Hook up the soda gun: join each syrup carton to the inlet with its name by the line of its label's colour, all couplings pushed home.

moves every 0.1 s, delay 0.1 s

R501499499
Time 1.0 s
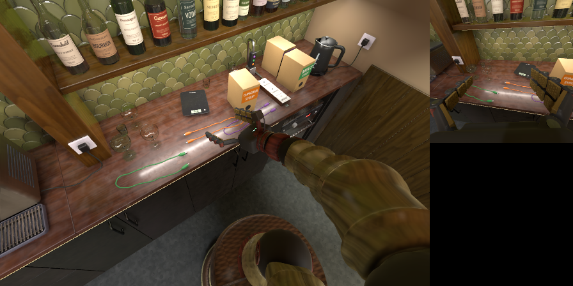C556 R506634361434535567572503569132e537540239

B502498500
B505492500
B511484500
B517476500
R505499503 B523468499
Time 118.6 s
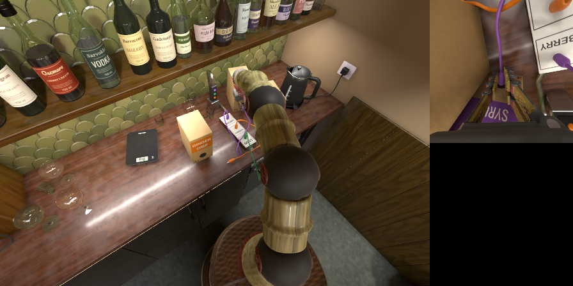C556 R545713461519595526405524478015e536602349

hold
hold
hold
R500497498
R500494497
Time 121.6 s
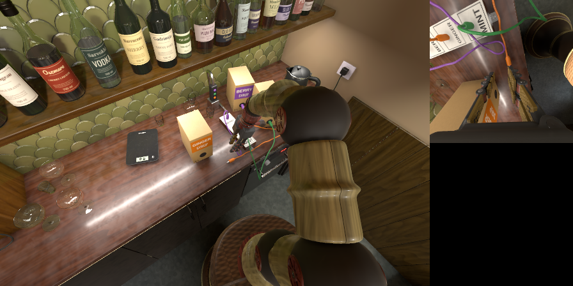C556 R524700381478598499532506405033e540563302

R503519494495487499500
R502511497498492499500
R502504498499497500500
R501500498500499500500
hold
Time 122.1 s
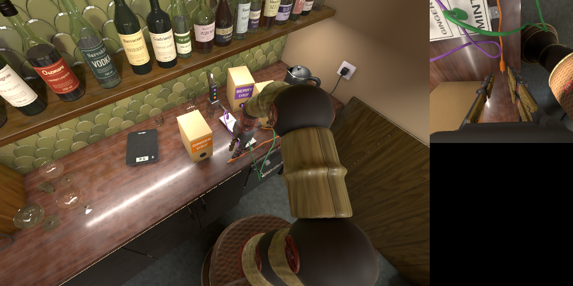C556 R525708378481598489547500412033e540568310

hold
R500502500
R501507499
R502515498500499499500
R503520498501498499500
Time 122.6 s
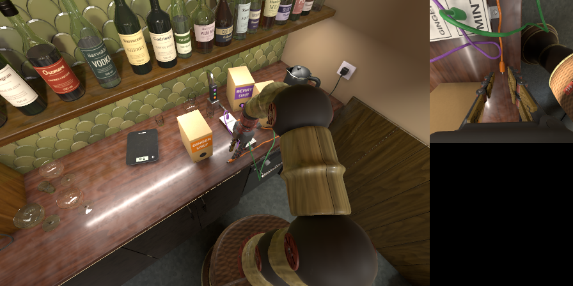C556 R526710379481598489547500412033e540569311

R502523498
R502523499501499500500
R501519499
R501515499
R500509499
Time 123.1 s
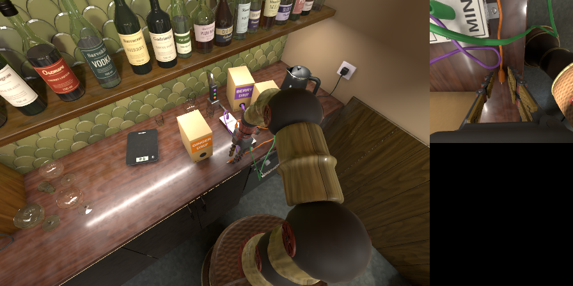C556 R526722378482598490550500413033e540575316

R500506499
R500502499
hold
hold
R500501499500500500467
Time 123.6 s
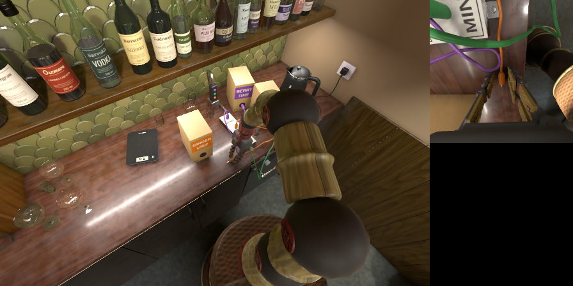C556 R526724379482598490550500413033e540577318

hold
hold
hold
hold
hold
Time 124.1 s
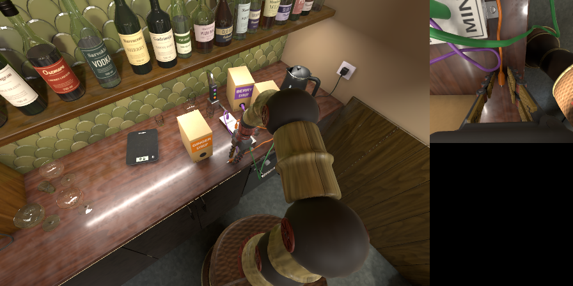C556 R526724379483598489549499413029e540577318

hold
R500500499
hold
hold
hold
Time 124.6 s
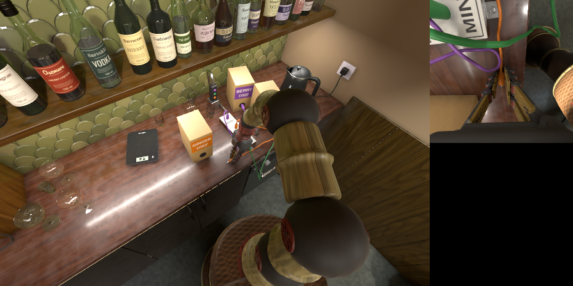C556 R526724379483598490549500413016e540577318

hold
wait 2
R500495499
R500490499
R500485499
R500484498499501500500
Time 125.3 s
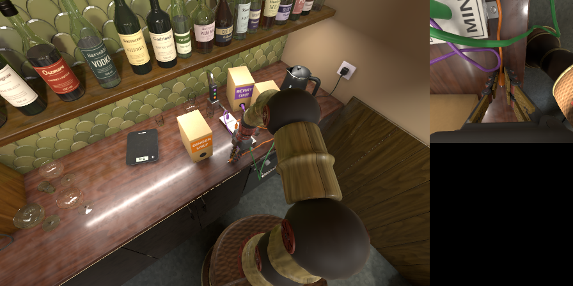C556 R526723378482598490550500413015e540576317

R500488498498504501500
R499492499497507501500
R498494498496512502500
R497493498495515502500
R495493495494517502500
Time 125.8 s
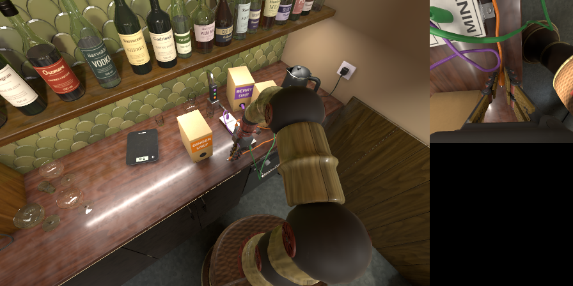C556 R526718378480597488541497409015e540574316

R493493494494518502500
R491493494494518503500
R491493494494518503500
R490494494493519503500
R490496493493519502500
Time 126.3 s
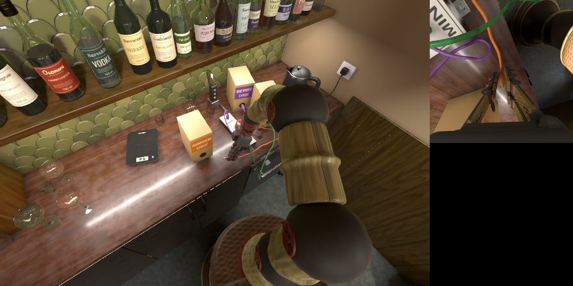C556 R522715376472595486512489401015e541572316

R490497493493519502500
R489498492494518502500
R488498492494518503500
R488498492493518503500
R487498492493519503500
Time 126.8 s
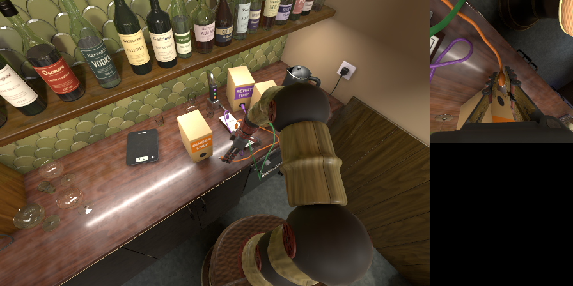C556 R516714373464592486480478405015e541571315

R487499491493519502500
R486499490493519502500
R486498490493518502500
R485498490493518502500
R485497491494518502500
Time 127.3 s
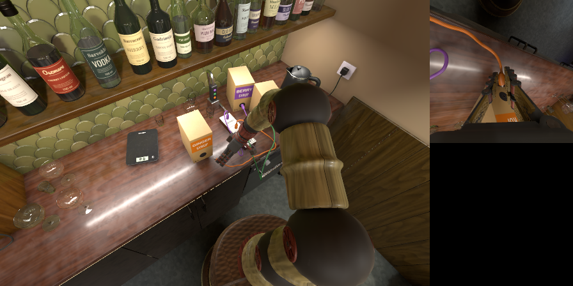C556 R509714369456589488452465419015e541570313

R486498490494519503500
R486498490493519503500
R487498490493518502500
R487498492493517502500
R488499492494515502500
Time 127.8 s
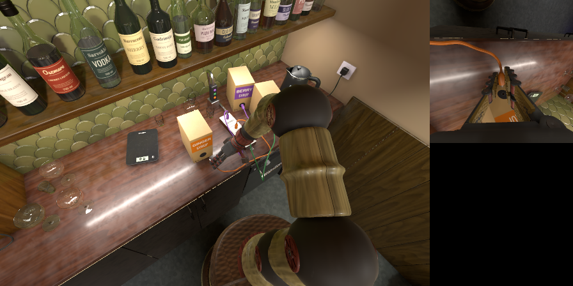C556 R502714365449586494431455443015e539569310

R491500493495513502500
R494499495497509501500
R497499497498505501500
R499499498499502500500
R500499499
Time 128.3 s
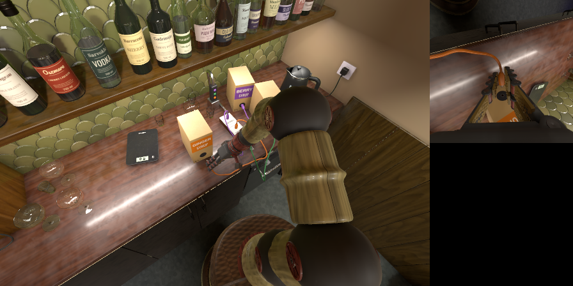C556 R497714362447584497423450461015e538568309

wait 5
R501499499
hold
hold
hold
R499498502
R497499506
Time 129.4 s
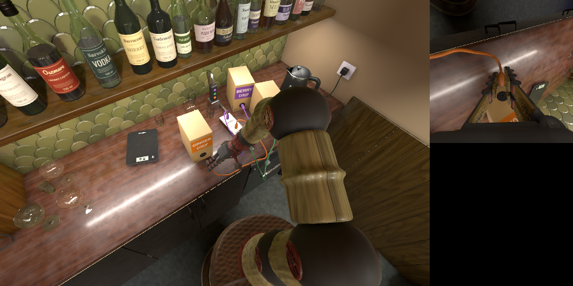C556 R497715362447585497423450461015e538568309

R495499510
R494500511
R493499512
R494499512
R495498511
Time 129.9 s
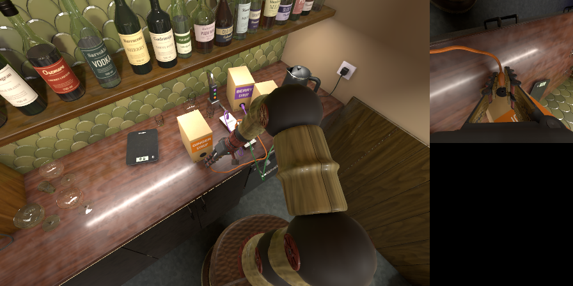C556 R494715368447585497423450461015e536570312

R496499508
R496499507
R496498506
R497498507501501501500
R496499509
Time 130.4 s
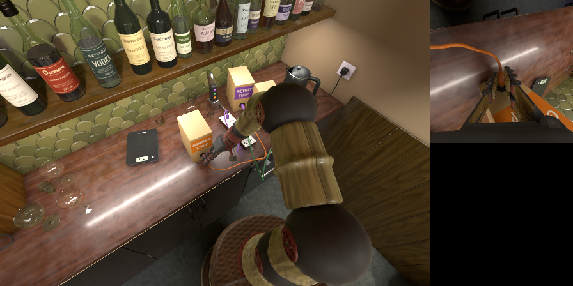C556 R492715372447585497423450461015e535571315

R496498509
R495498510502502500500
R495498512
R494498512
R495498513
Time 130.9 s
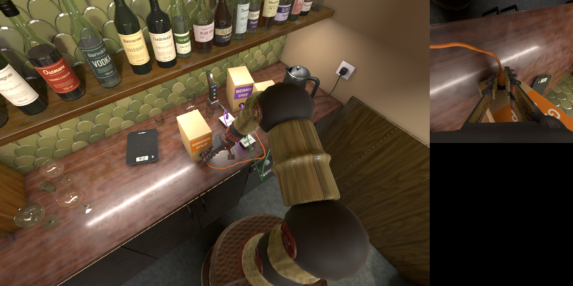C556 R490715375447584497422450462015e533572318

hold
hold
hold
hold
R497499507
R498500506503501501500
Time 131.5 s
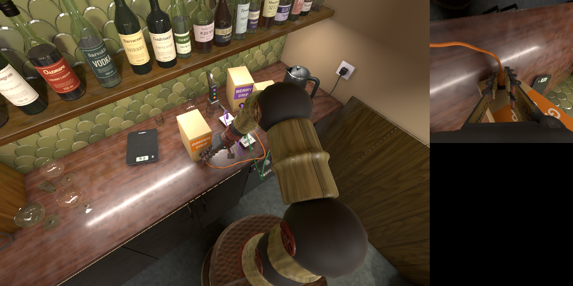C556 R490715376446584497423450462015e533573319

R500501506505497502500
R500501506506495502500
R498500505501503499500
R496499504496512497500
R498500505500505499500
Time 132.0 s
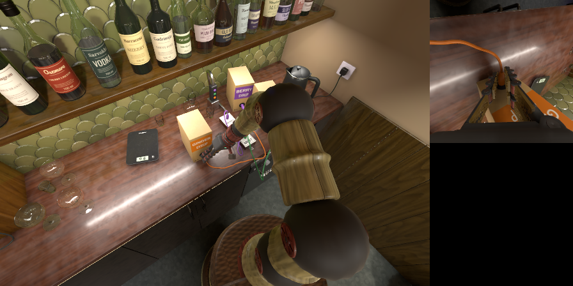C556 R490715375446584498423450460016e534573318

R500502507505494503500
R499500506502499502500
R496499504497510497500
R498500505501504498500
R500501506506493502500
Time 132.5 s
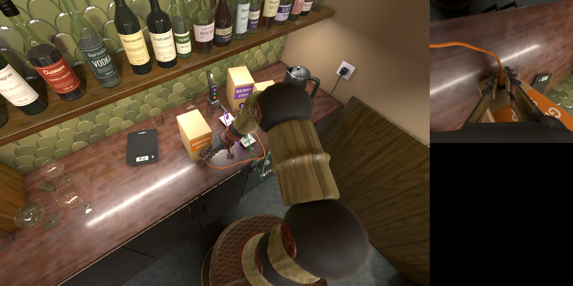C556 R490715375447585499421450465016e533572318

R499500506502499502500
R497499504497510498500
R498500505500504499500
R501501506505494502500
R499500505502500501500
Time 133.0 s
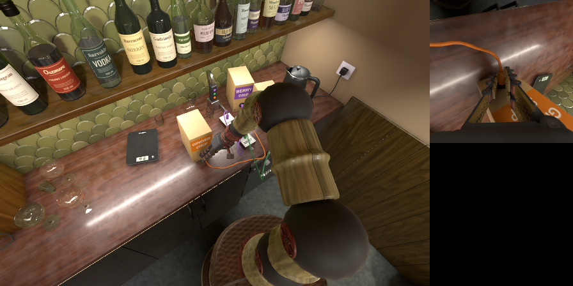C556 R490715376446584498423450461015e534572318

R497499504497510498500
R498500505501504499500
R501501506505494503500
R499500505502500501500
R496498504497510497500
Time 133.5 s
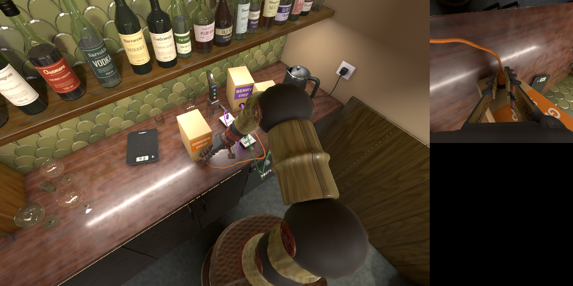C556 R490715376445583497425449458015e534573318

R496499505498509497500
R498500507502500501500
Re502513496
R498500507503499501500
R498500507
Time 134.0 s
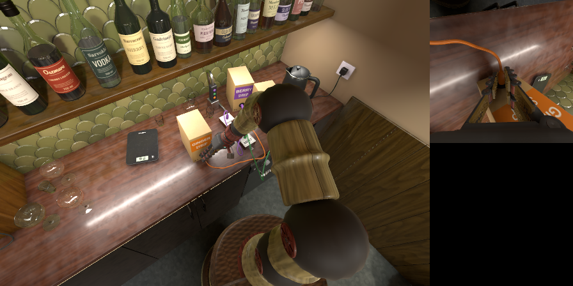C556 R489715376446584498423449462015e534573318

hold
hold
R497499505503500492500e492497493
R497499504505499485500
R496499503507499481500
R497499502509500482500
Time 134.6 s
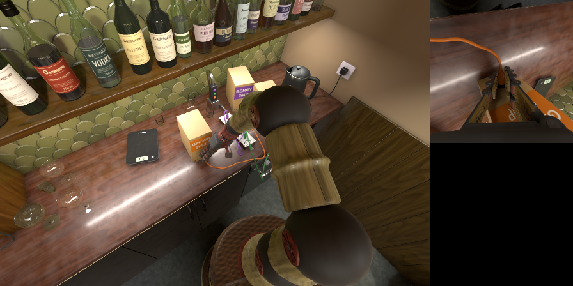C556 R489715376455589500419459459015e531571315

R497500501509500483500
R497500501508500485500
R499500502502500497500
R501501503496500510500
R502501504492500518500
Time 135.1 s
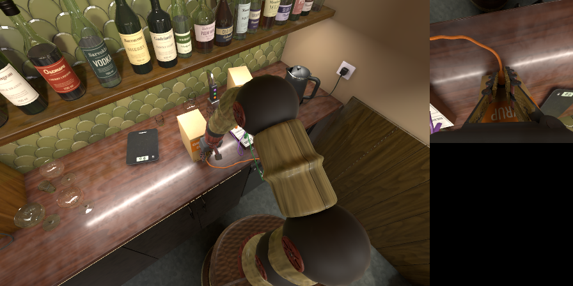C556 R489714376479597511411486456015e524563311

R502501505492501517500
R501501505491502516500
R500501505493502514500
R499500504499502503500
R497500503506502491500
